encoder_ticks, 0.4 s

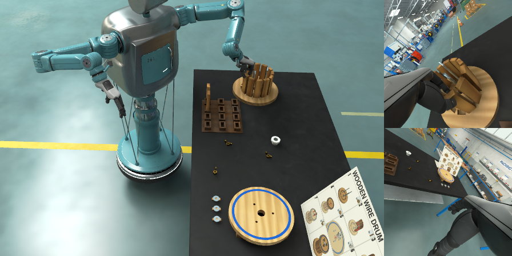R joints 93 107 -65 133 -92 72 -151, 358 -419 1103, 0 0 -100, 100 0 0, 96, tips 15 -12 123, 21 106 124, 4 106 125. L joints 115 47 -118 110 68 -100 135, 492 335 985, 1 4 -100, -28 -96 -4, 2, tips 15 -35 124, 16 -60 125, 7 -45 63. Torso joints 305. Base. Camera 1451 -1032 2157, -51 51 -69, 69 72 2
3105,3261,1313,3559,1002,2864,331,96,15,-12,123,21,106,124,4,106,125,3354,2581,703,3295,2823,913,3579,2,15,-35,124,16,-60,125,7,-45,63,305,0,0,2048

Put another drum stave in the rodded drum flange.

3105,3261,1313,3559,1002,2865,331,96,15,-12,123,21,106,124,4,106,125,3350,2581,702,3295,2819,916,3582,4,15,-34,124,16,-62,125,7,-45,63,305,0,0,2048
